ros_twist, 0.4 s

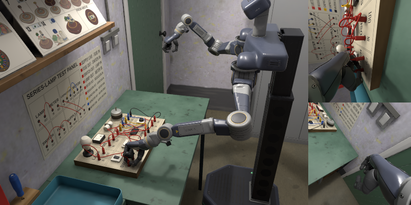R 555 -264 269, 1 0 -100, 90 43 1, 10, tips 17 29 106, 17 65 108, 6 44 74, -10 40 66, -22 39 59. L 538 593 46, 30 64 -70, -91 42 0, 0, tips 14 -37 106, 19 -58 110, 6 -45 63, -10 -42 56, -22 -41 51. Base. Camera 122 1402 874, 28 -82 -50, -95 -30 -5

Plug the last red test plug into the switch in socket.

right_twist: {linear: {x: -0.001, y: 0.001, z: 0.001}, angular: {x: 0.00, y: 0.00, z: 0.00}}
right_gripper: {position: 0.010}
right_thumb: {thumb_x: 0.000, thumb_y: 0.000, thumb_z: 0.000}
right_index: {index_x: 0.000, index_y: 0.000, index_z: 0.000}
right_middle: {middle_x: 0.000, middle_y: 0.000, middle_z: 0.000}
right_ring: {ring_x: 0.000, ring_y: 0.000, ring_z: 0.000}
right_little: {little_x: 0.000, little_y: 0.000, little_z: 0.000}
left_twist: {linear: {x: -0.001, y: -0.002, z: 0.007}, angular: {x: 0.00, y: 0.00, z: 0.00}}
left_gripper: {position: 0.013}
left_thumb: {thumb_x: -0.001, thumb_y: 0.061, thumb_z: 0.027}
left_index: {index_x: -0.009, index_y: -0.062, index_z: 0.025}
left_middle: {middle_x: 0.000, middle_y: 0.003, middle_z: 0.021}
left_ring: {ring_x: 0.000, ring_y: 0.003, ring_z: 0.016}
left_little: {little_x: 0.000, little_y: 0.005, little_z: 0.019}
cmd_vel: {linear: {x: 0.000, y: 0.000}, angular: {z: 0.000}}
